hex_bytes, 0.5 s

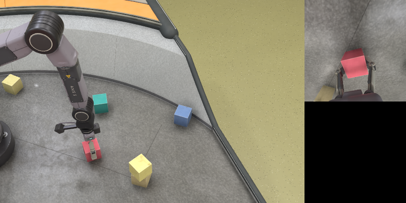R -217 1081 778, 0 100 0, -35 0 94, 49. Camera 1113, -1 74 67, 100 1 0

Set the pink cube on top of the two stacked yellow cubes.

75471A59F802802746920
